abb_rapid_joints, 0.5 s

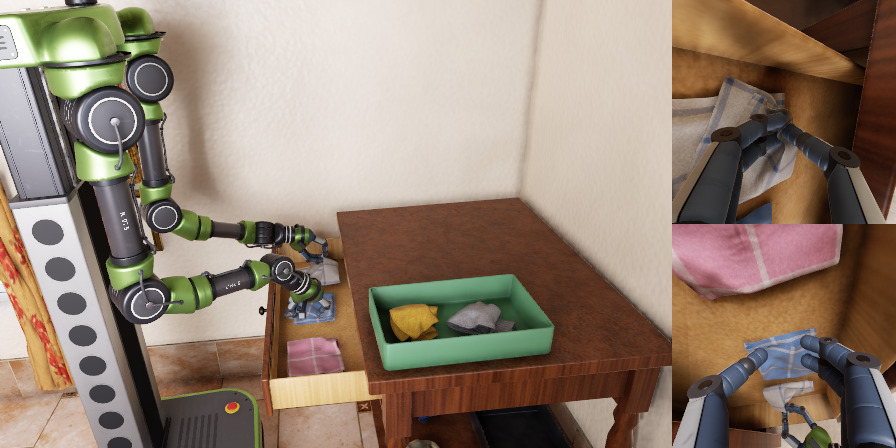R joints -30 -8 92 -14 -41 -121, 435 20 683, 4 43 -90, -98 20 5, 36, tips 0 -27 146, 12 26 146, -12 26 146. L joints 23 -12 79 117 -23 46, 521 346 676, 63 14 -76, 77 -11 62, 0, tips 0 7 143, 12 -7 145, -12 -7 145. Torso joints 601. Base. Camera 363 -1187 1542, 12 89 -43, 99 -16 -5
T_ROB_R: MoveAbsJ [-30.1,-8.4,91.6,-14.1,-41.1,-121.4], vmax, fine, tool0;
T_ROB_R: g_MoveTo 35.6;
T_ROB_R: Set_thumb [0.0,-26.9,145.6];
T_ROB_R: Set_index [11.5,25.9,146.2];
T_ROB_R: Set_middle [-11.5,25.7,146.2];
T_ROB_L: MoveAbsJ [22.8,-11.6,79.2,117.5,-23.2,46.4], vmax, fine, tool0;
T_ROB_L: g_MoveTo 0.0;
T_ROB_L: Set_thumb [0.0,6.6,143.2];
T_ROB_L: Set_index [11.5,-6.8,145.1];
T_ROB_L: Set_middle [-11.5,-6.6,144.8];
Set_torso [600.6];
Set_base [0.0,0.0,0.0];

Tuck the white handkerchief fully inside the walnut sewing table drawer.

T_ROB_R: g_MoveTo 36.2;
T_ROB_R: Set_thumb [0.0,-27.1,145.7];
T_ROB_R: Set_index [11.5,26.3,146.3];
T_ROB_R: Set_middle [-11.5,26.1,146.3];
T_ROB_L: MoveAbsJ [22.6,-10.7,75.9,121.9,-23.4,41.6], vmax, fine, tool0;
T_ROB_L: Set_thumb [0.0,1.8,140.7];
T_ROB_L: Set_index [11.5,-2.0,143.8];
T_ROB_L: Set_middle [-11.5,-2.1,142.9];
